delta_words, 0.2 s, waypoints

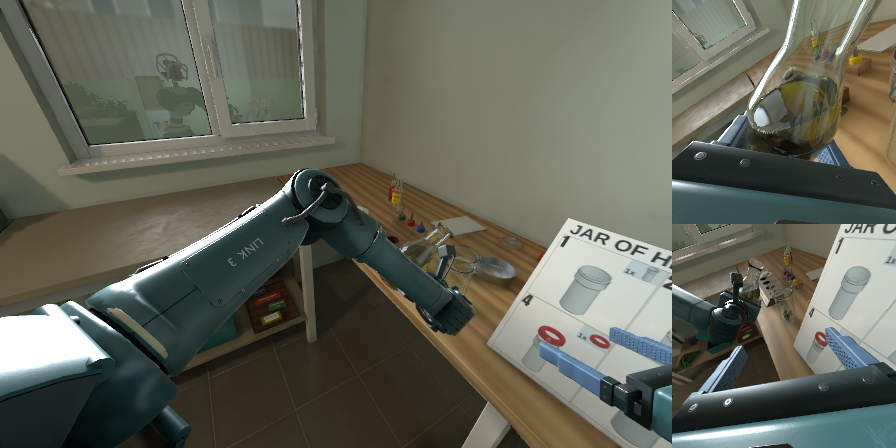R 343 317 218, -18 40 90, 98 0 20, 110. L 159 397 502, -17 24 96, 78 62 -2, 73. Base. Head 30 30. Camera 499, 0 50 87, 100 0 0

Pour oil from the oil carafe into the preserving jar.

R right 0 L left 1 up 11 tipleft 9 close 10 B500500500
